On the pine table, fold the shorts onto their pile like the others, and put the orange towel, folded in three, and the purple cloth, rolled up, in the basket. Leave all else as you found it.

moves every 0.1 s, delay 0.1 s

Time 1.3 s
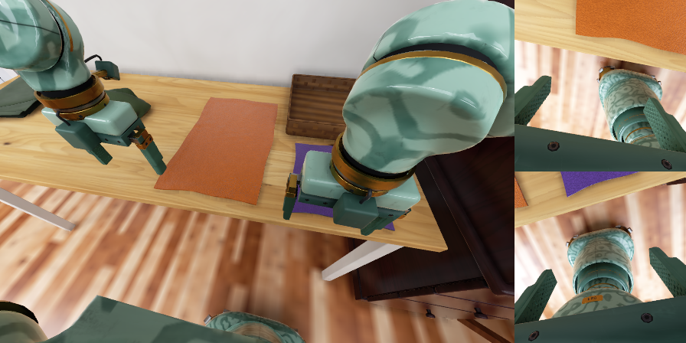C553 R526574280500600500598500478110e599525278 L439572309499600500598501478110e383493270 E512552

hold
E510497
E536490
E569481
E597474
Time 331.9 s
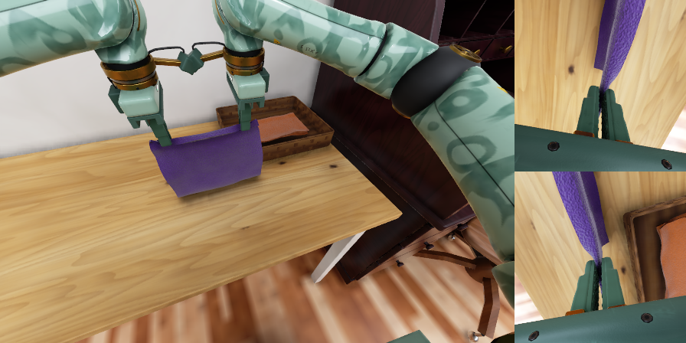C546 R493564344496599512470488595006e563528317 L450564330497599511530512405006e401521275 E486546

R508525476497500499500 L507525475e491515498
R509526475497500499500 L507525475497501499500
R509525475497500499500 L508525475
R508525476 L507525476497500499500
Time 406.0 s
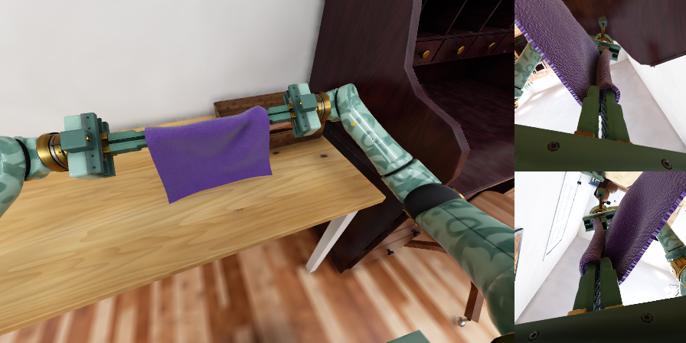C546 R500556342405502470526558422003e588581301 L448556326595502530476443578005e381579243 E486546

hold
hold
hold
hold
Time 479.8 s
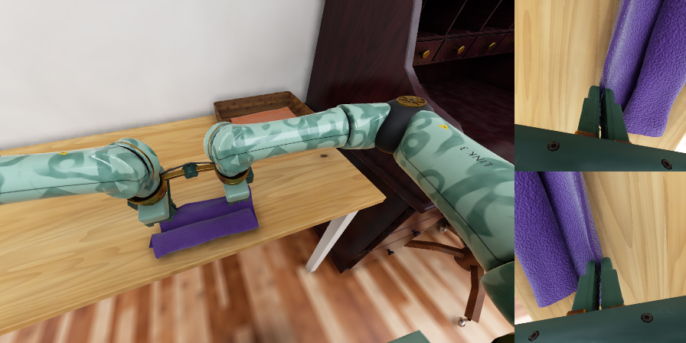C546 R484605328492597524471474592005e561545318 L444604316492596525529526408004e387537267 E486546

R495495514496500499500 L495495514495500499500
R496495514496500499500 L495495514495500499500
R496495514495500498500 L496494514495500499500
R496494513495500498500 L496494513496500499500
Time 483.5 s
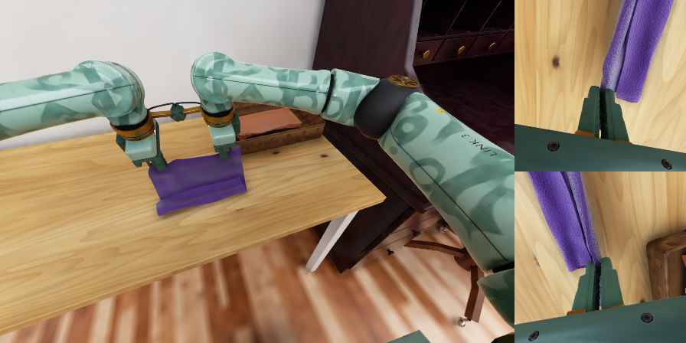C546 R478586347494598520470479593004e552537318 L438586336494598520529521407004e393530271 E486546

L501498495
hold
hold
hold
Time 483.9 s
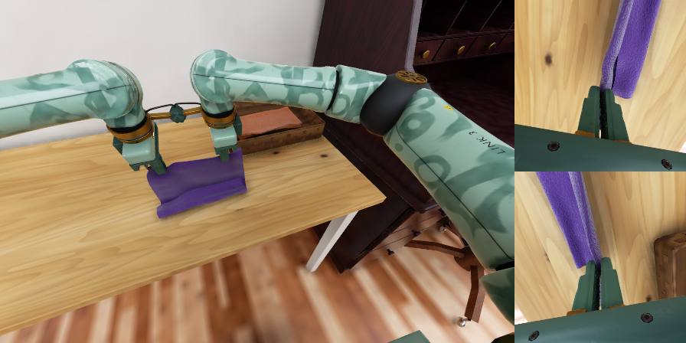C546 R478585344494598519470480593004e553536318 L439585332494598519529520407004e392528270 E486546

hold
hold
hold
hold
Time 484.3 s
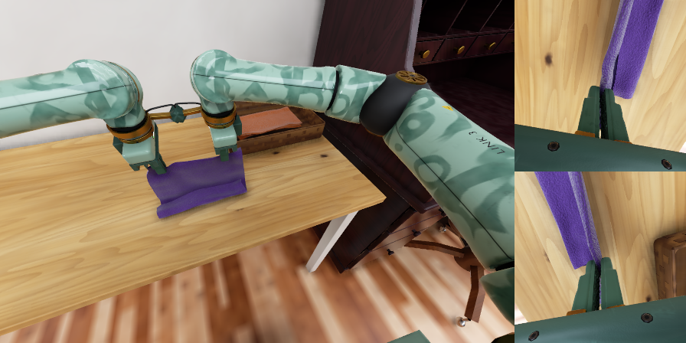C546 R478585344494598519470480593004e553536318 L439585333494598519529520407004e392528270 E486546

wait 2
R504501491501500500500 L502501491
R506502483 L505502483501500500500
R507502479501500500500 L506503479
R507503480501500500500 L506503479501500501500
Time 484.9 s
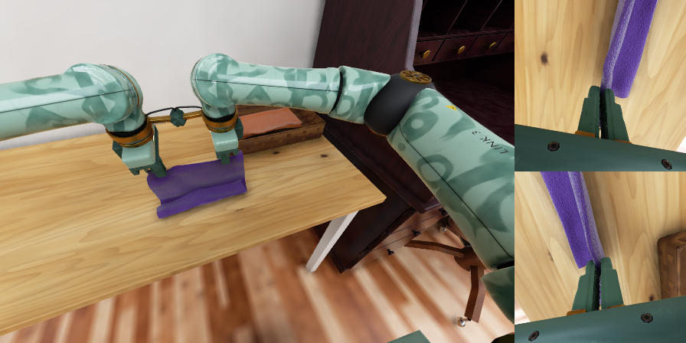C546 R479586341494598520470479593004e555535318 L440585329494598520529521407004e391528269 E486546

R507507481502500500500 L506506480501500501500e495495494
R508509481 L506508480502500500500
R507510480502500501500 L506509480502500501500
R507511481 L506511481502500501500
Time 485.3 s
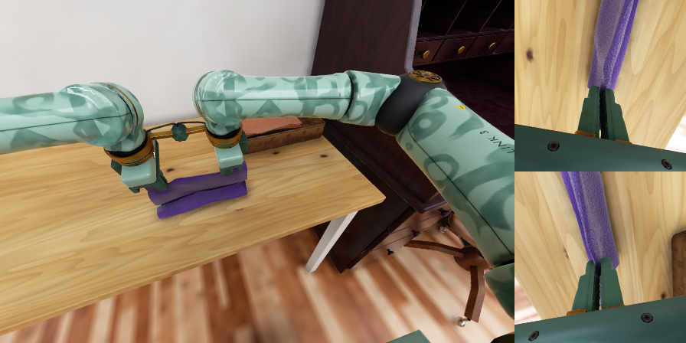C546 R482589333493597522470477593005e559536318 L442588321493597522529523407004e388528267 E486546

R507512482502500500500 L505512483
R506512484502501500500 L504513485502500500500
R505513486502501500500 L504513486502500501500
R505514486502500500500 L504513486502500501500
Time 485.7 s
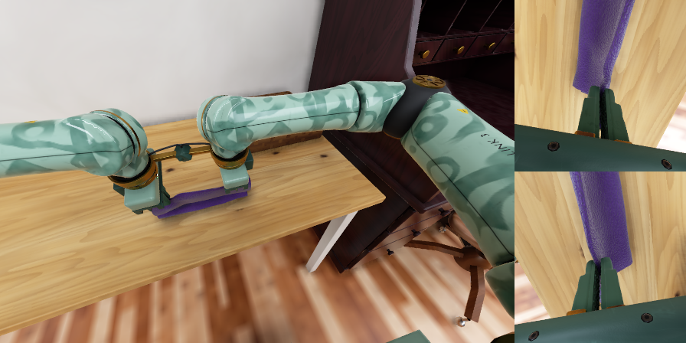C546 R484594325492597525471474592005e561538318 L444593314493597525529526408004e387529266 E486546

R505513488 L504513487502500501500
R505512489501500500500 L503512489
R504512490502500500500 L502512490501500501500
R504512490 L503512490501500501500
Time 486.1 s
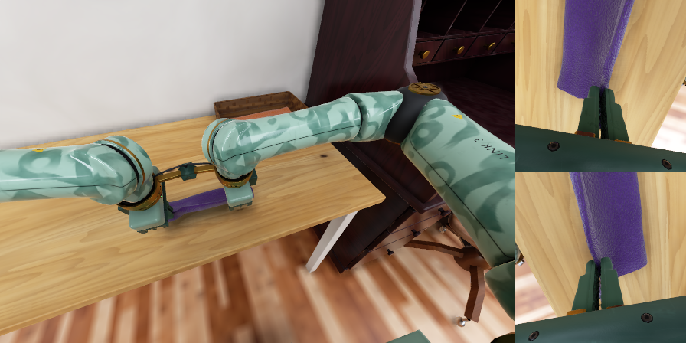C546 R486600320491596527471472591005e562540318 L446599309492596527529528409004e386532266 E486546

R504509490501500500500 L502508491
R504505491 L502504491
R503503491 L502503491
R503503491 L502503491
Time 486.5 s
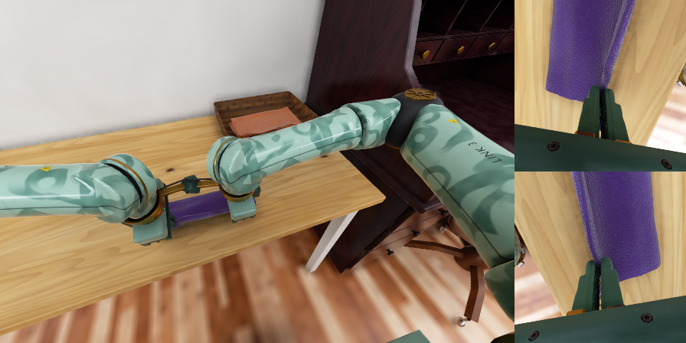C546 R487604316491596528471470591005e563542318 L447603305491596528529529409004e386534266 E486546

R504503492 L502503492
R504503492 L502503492
L501502495
R501500498
